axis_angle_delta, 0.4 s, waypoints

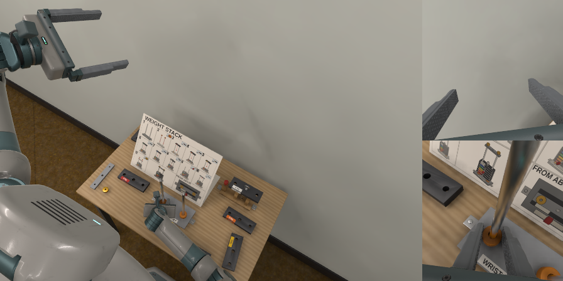R 465 166 768, 53 31 -79, 50 -86 0, 33. L 482 293 1589, 92 -26 -29, -37 -83 -42, 128. Base. Camera 81 -188 2047, 52 22 -83, 51 -85 9

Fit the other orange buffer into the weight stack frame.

right position: -1.8 -1.1 1.3; rotation: -0.87 -0.37 0.33 0.4; gripper: 5.0
left position: 3.1 3.3 -5.4; rotation: -0.18 0.64 -0.75 9.2; gripper: 12.3
base: 0.0 0.0 0.0
